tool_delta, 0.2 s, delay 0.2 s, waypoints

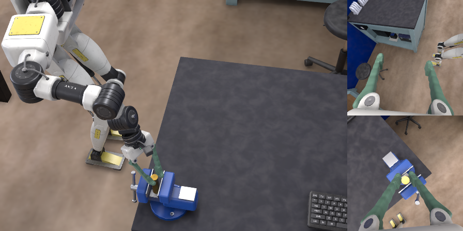R -145 1448 881, 33 89 -32, -69 0 -72, 22. L -117 1200 2122, 26 73 -63, -94 33 0, 124. Camera 2518, -5 79 62, 100 6 0

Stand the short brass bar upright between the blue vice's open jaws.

R492500511501500499529 L500500500
